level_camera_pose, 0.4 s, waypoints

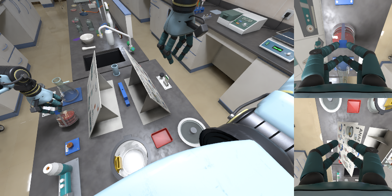R 92 232 347, 0 100 0, -89 0 -45, 21, tips 19 -18 131, 19 19 131, -19 19 131, -19 -19 131. L -459 486 281, 0 100 0, -93 0 -38, 13, tips 19 14 130, 19 -15 131, -19 -4 126, -19 5 126. Base. Camera 1543, 0 82 58, 100 0 0
R523558337500600500411500455021t500500500i500500500m500500500r500500500 L385621320500600500407500462013t500500500i500500500m500500500r500500500 B500500500

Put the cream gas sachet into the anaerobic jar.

R526557339497600501412498453021 L385621320500600499407500462000t500473485i500539473m500527480r500473481
